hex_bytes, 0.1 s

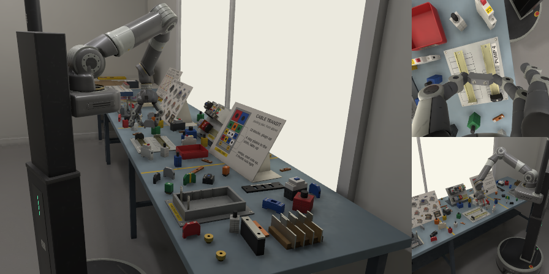R -288 468 1796, 9 98 -17, -99 8 -9, 49, tips 0 -37 175, 30 94 176, 0 36 178, -30 94 177. Base. Camera 608, 1 29 96, 100 -3 0

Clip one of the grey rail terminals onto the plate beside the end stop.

6D18A080C8337EF721C64800800800800800800800800800800800800800800800
